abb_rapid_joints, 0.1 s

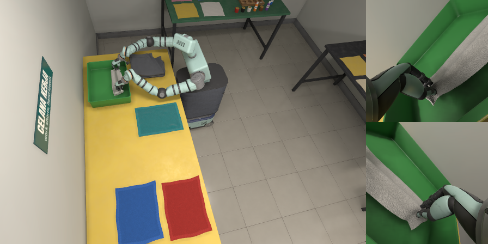R joints 98 42 -51 68 74 -88 70, 771 -132 63, 9 0 -100, 100 0 9, 2, tips 15 26 106, 18 41 105, 4 39 105. L joints 91 20 -17 61 52 -105 61, 767 88 55, 4 0 -100, -100 1 -4, 2, tips 14 -27 105, 19 -43 106, 4 -40 105. Torso joints 84. Base. Camera 674 1283 1532, -20 -46 -87, -96 26 9
T_ROB_R: MoveAbsJ [98.4,41.7,-50.5,67.6,74.1,-88.4,69.9], vmax, fine, tool0;
T_ROB_R: g_MoveTo 1.7;
T_ROB_R: Set_thumb [14.8,25.8,105.9];
T_ROB_R: Set_index [18.3,41.4,105.3];
T_ROB_R: Set_middle [3.7,38.7,104.8];
T_ROB_L: MoveAbsJ [91.0,19.7,-17.2,61.5,51.6,-105.0,61.3], vmax, fine, tool0;
T_ROB_L: g_MoveTo 1.7;
T_ROB_L: Set_thumb [14.2,-27.5,105.2];
T_ROB_L: Set_index [18.6,-43.4,105.9];
T_ROB_L: Set_middle [3.8,-40.1,105.0];
Set_torso [83.8];
Set_base [0.0,0.0,0.0];

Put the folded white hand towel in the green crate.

T_ROB_R: MoveAbsJ [97.8,41.9,-50.4,67.9,75.9,-89.8,70.1], vmax, fine, tool0;
T_ROB_R: g_MoveTo 0.0;
T_ROB_R: Set_thumb [20.5,74.6,74.9];
T_ROB_R: Set_index [13.3,11.6,85.5];
T_ROB_R: Set_middle [4.5,24.4,95.8];
T_ROB_L: MoveAbsJ [91.1,19.7,-17.2,61.3,51.6,-105.0,61.2], vmax, fine, tool0;
T_ROB_L: g_MoveTo 0.2;
T_ROB_L: Set_thumb [20.1,-72.8,76.4];
T_ROB_L: Set_index [13.2,-11.9,85.3];
T_ROB_L: Set_middle [4.6,-26.2,95.5];
Set_base [0.0,-0.1,0.0];
